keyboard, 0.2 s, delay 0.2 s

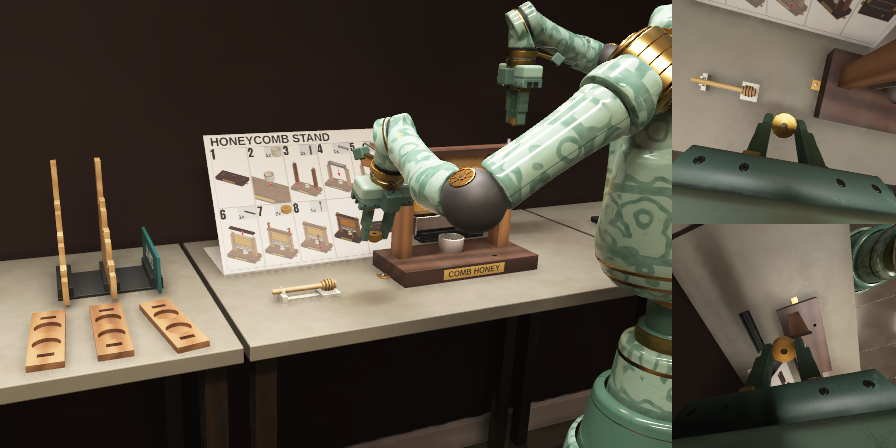R 414 185 1537, 0 100 0, 30 0 -95, 30. L 83 376 1247, -13 94 31, 92 0 38, 31. Base. Camera 509, 1 28 96, 100 -2 0

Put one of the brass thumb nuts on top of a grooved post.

R> a4 f8 s8 q5 x6 L> x10
